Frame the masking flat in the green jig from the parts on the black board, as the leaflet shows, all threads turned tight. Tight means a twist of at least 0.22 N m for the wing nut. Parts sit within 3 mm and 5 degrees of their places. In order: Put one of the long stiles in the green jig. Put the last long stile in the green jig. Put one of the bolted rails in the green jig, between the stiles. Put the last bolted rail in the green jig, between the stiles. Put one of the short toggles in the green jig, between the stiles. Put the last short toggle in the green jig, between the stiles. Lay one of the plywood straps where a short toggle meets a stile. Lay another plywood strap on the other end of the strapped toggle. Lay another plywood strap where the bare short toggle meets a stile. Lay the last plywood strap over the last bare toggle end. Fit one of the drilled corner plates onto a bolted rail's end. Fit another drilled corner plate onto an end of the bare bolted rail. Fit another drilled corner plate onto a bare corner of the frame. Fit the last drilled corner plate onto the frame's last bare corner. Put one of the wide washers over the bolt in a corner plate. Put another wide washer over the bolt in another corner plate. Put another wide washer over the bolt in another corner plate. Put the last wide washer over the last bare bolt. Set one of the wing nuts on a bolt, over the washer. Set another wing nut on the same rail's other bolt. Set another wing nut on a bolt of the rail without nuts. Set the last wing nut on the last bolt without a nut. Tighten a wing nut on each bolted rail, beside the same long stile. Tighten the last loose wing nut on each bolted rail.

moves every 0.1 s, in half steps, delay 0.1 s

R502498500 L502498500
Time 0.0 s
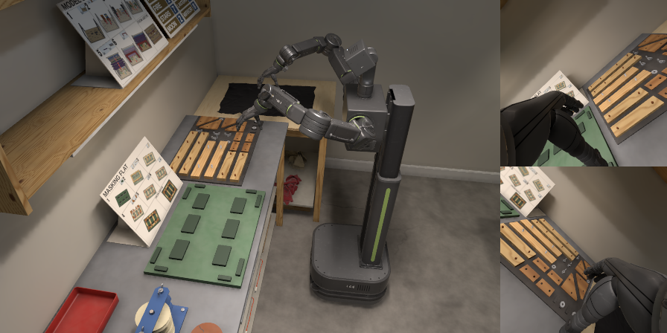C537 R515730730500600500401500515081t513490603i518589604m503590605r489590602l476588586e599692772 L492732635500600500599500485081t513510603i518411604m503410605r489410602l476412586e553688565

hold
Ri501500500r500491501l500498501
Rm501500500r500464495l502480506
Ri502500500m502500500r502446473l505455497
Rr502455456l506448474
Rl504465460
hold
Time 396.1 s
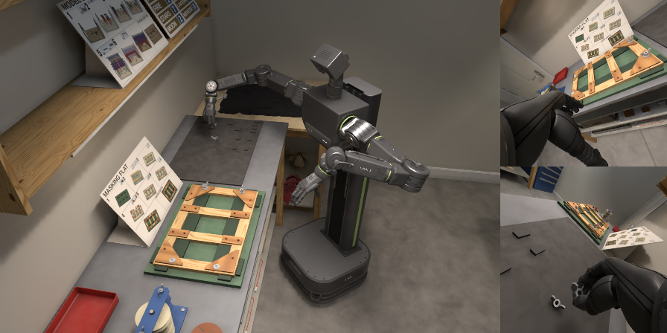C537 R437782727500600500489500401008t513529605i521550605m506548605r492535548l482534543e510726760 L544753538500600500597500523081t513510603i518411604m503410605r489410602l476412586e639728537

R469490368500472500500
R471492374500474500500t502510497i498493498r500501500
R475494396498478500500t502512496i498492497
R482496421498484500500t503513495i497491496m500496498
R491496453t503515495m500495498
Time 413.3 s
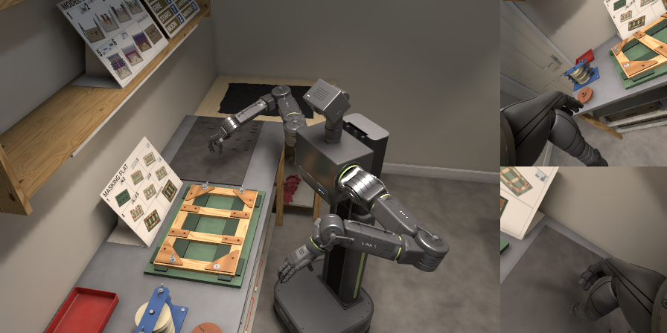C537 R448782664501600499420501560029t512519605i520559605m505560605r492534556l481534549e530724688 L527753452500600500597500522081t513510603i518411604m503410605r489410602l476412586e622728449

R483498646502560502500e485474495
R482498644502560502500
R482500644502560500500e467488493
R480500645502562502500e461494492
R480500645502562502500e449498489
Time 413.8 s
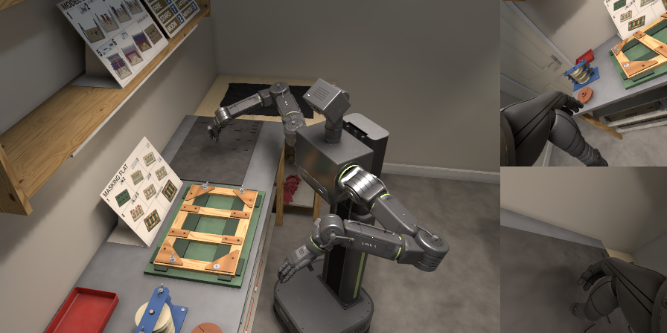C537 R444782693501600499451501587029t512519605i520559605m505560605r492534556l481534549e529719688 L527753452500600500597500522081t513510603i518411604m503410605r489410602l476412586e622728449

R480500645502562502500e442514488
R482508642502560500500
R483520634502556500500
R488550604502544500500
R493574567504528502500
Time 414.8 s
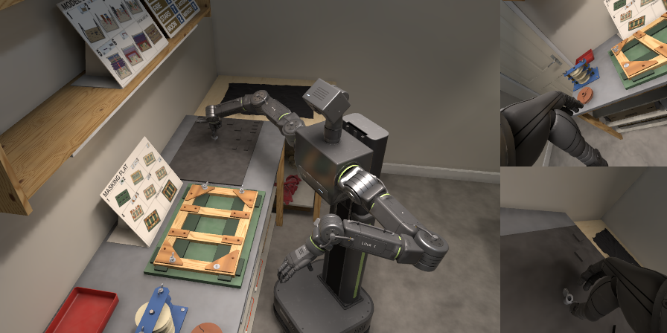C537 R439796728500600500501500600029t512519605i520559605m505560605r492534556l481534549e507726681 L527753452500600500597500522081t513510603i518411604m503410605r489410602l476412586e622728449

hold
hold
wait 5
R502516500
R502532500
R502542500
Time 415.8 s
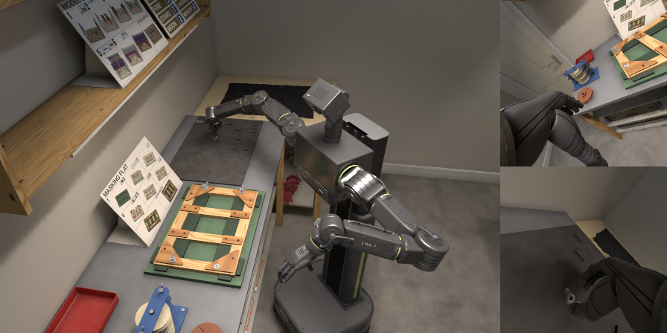C537 R439798728500600500501500600029t512519605i520559605m505560605r492534556l481534549e506726681 L527753452500600500597500522081t513510603i518411604m503410605r489410602l476412586e622728449

R502538500
R502524500
hold
R504502500
hold
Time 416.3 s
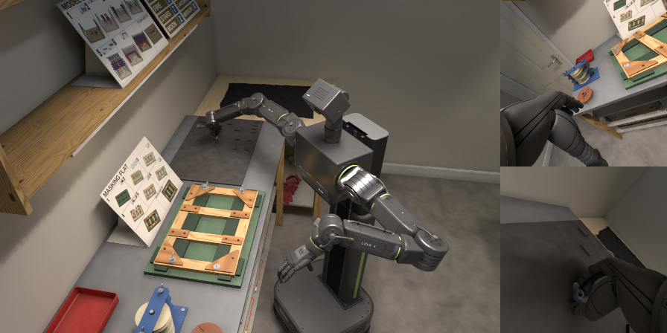C537 R439804728500600500501500600029t512519605i520559605m505560605r492534556l481534549e503728679 L527753452500600500597500522081t513510603i518411604m503410605r489410602l476412586e622728449

hold
hold
Rt500506500i499495500m500495500l501499501
hold
Ri500495500m500495500
Rt500505500i500495500m500495500
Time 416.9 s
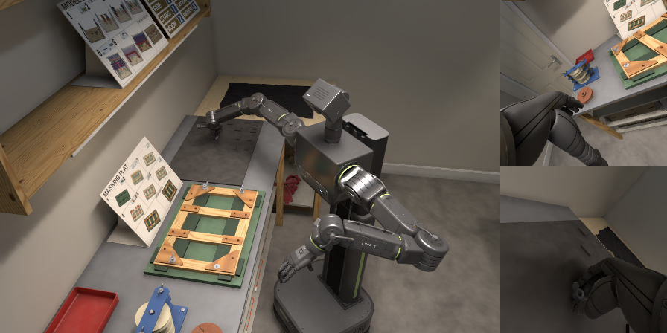C537 R439804728500600500501500600020t512523605i520555605m505556605r492534556l482533550e503728679 L527753452500600500597500522081t513510603i518411604m503410605r489410602l476412586e622728449

Rt500505500i500495500m500495500
Rt500505500i500495500m500495500
Rt500506500i500495500m500495500
Rt500501500i500499500m500495500
hold
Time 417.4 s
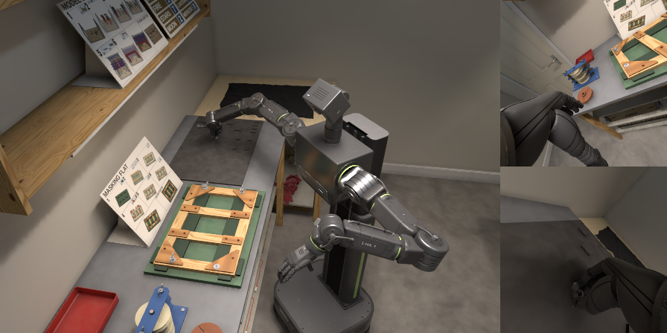C537 R439804728500600500501500600010t512527605i520550606m505549606r492534556l482533550e503728679 L527753452500600500597500522081t513510603i518411604m503410605r489410602l476412586e622728449

R502500500t501508497i499495498m500497498
Rt501514495i499493497m500496497r500500497l500500498
Rt501512497i499494499m500498498
Rt501512496i499494498m500496498l501500498
Rr500500498l501500498
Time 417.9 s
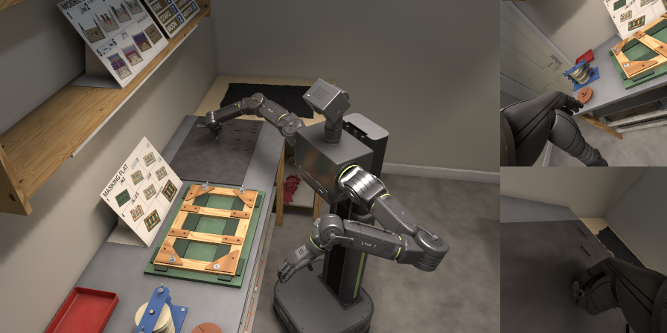C537 R439804728500600500501500600008t512529605i520550606m505548605r492534553l482533548e503728679 L527753452500600500597500522081t513510603i518411604m503410605r489410602l476412586e622728449

Rt501512496i498493497r500500498
Rr500500498l500500498
R502492500t501512496m500495497r500500498l500500498
R502478500r500500498
R502452500t501513496i499492498r500500498l500500498
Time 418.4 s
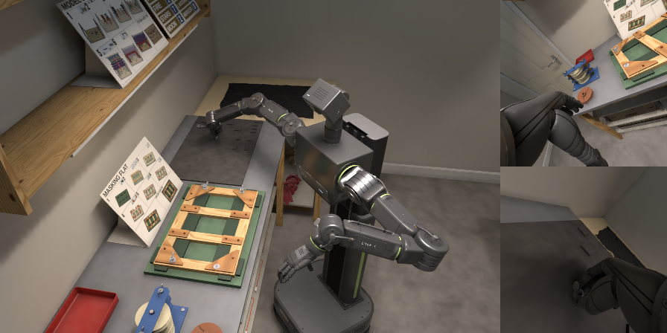C537 R439804728500600500501500600008t512529604i520550605m505548605r492534551l482533546e503728679 L527753452500600500597500522081t513510603i518411604m503410605r489410602l476412586e622728449

R502420500r500500498
R504400483498492500500m500494498r500501498l500501498
R507394453498478500500t502515495i498491497m500493497
R510410419500460502500
R513438388500446502500r500501499l500501499e583470528
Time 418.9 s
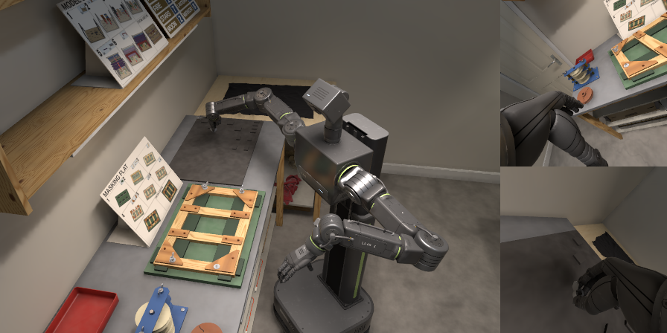C537 R439788724500600500494500600008t513529604i520550606m506548605r492534548l482534543e510724683 L527753452500600500597500522081t513510603i518411604m503410605r489410602l476412586e622728449

R515466366500436500500m499493497
R516484356498430500500
R515494352498428498500
R517496350498428498500
R517498350498428498500
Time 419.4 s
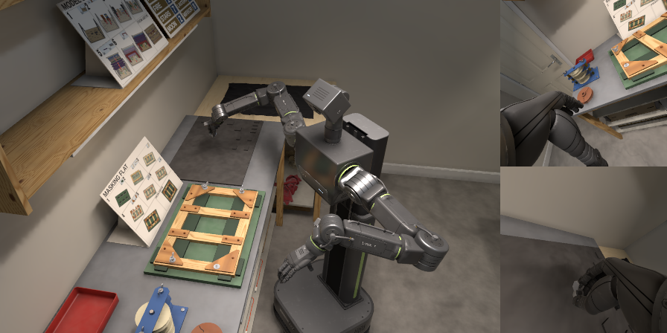C537 R441781698500600501451499587007t513529604i520550606m505548605r492535547l482535543e525718687 L527753452500600500597500522081t513510603i518411604m503410605r489410602l476412586e622728449

R517498350496428500500
R515498350496428500500
R515498350496428498500e506500501
R515498350498428498500e498506502
R517500350498426498500
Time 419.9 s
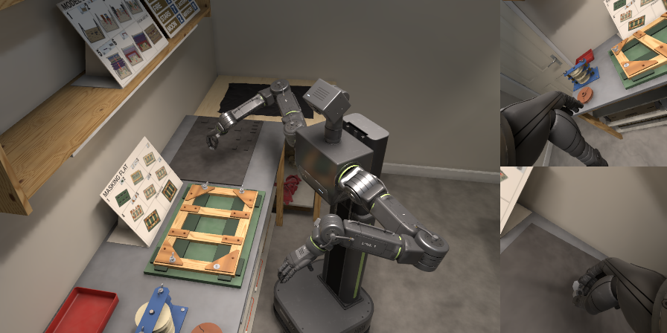C537 R444781667500600500415500553007t513529604i520550606m505548605r492535547l482535543e529716688 L527753452500600500597500522081t513510603i518411604m503410605r489410602l476412586e622728449

R517500352498428500500
R517500350498428500500
R515498350498428500500
R515498350498426498500
R515498350498426498500
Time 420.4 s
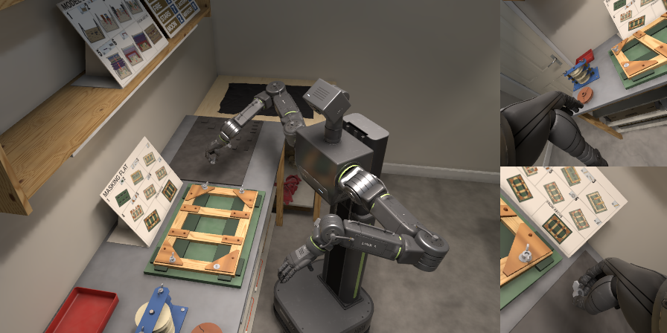C537 R446781637500600501400500506007t513529604i520550606m505548605r492535547l482535543e524717687 L527753452500600500597500522081t513510603i518411604m503410605r489410602l476412586e622728449

R515498352498428498500t500515495i498490496m500494497r499501500
R517498352498428500500
R517498352498428500500
R517498350498428500500
R517498350498428500500
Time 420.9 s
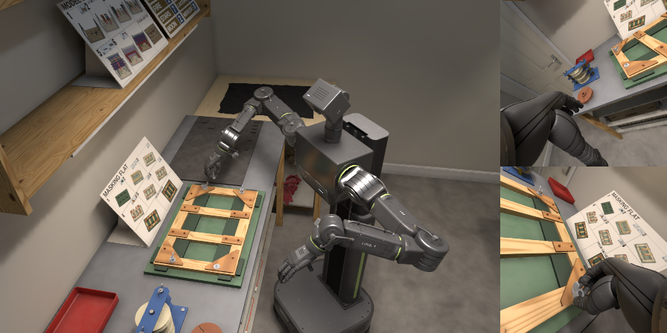C537 R449781607500600501410501456007t512529605i520549605m505548605r491536547l482535543e509722682 L527753452500600500597500522081t513510603i518411604m503410605r489410602l476412586e622728449

R517498350498428498500
R515498352498428498500
R517498352498428500500e403542415
R515496352498428500500
R517496352498428500500
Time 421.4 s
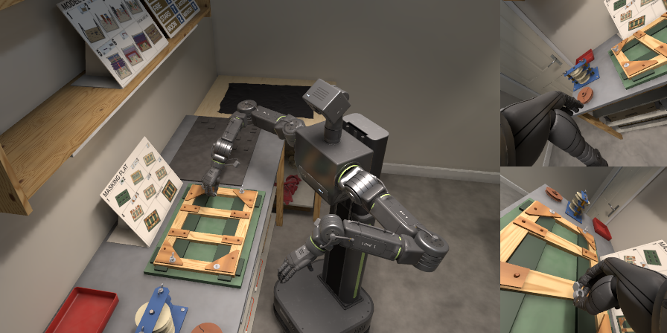C537 R451781577501600501442501418007t512529605i520549605m505548605r491536547l482535543e490732669 L527753452500600500597500522081t513510603i518411604m503410605r489410602l476412586e622728449

R517496352498428500500
R517498352498428500500
R515496352498428500500
R515496352498428500500
R517496352498428500500e452514344
